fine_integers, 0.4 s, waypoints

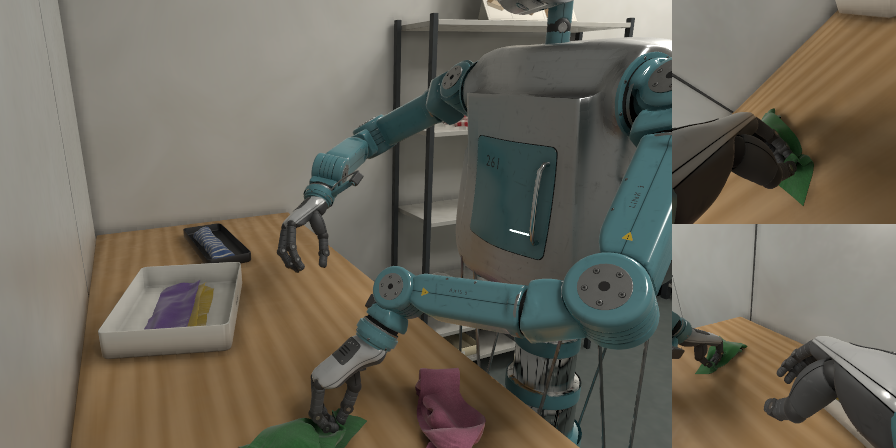R 441 -180 173, -1 51 -86, 98 17 9, 36, tips 15 21 124, 21 72 125, 4 72 125. L 496 84 15, 0 0 -100, -100 -7 0, 1, tips 16 -41 122, 21 -56 124, 4 -58 124. Base. Camera 746 718 532, -36 -89 -29, -93 38 -2
44123,-17973,17323,-17342,-21205,-5645,3586,1532,2130,12434,2129,7212,12541,392,7221,12523,49560,8399,1527,-22989,21384,30,83,1575,-4131,12199,2066,-5602,12408,443,-5828,12383,0,0,0

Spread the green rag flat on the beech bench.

44134,-17970,17321,-17342,-21204,-5643,3612,1559,2128,12436,2123,7130,12536,398,7141,12516,49284,8468,1702,-23002,21385,69,0,1759,-5970,11412,1999,-4279,11911,438,-5112,12188,5,-17,0
